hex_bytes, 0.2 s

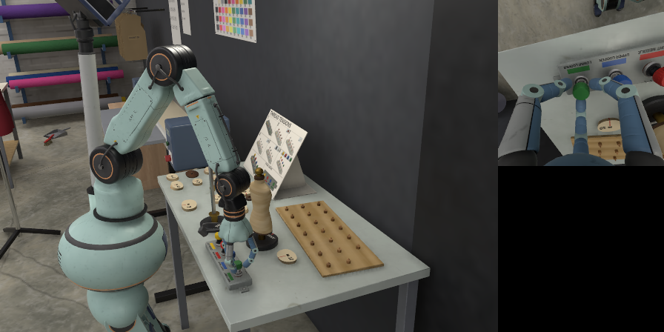R -67 723 1127, 0 100 0, 37 0 93, 31, tips 0 -24 147, 20 11 146, -20 12 147. Base. Camera 782, -2 35 94, 100 5 0

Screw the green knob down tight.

8008008008017F92D7C7F800800800800800800800800800800800800
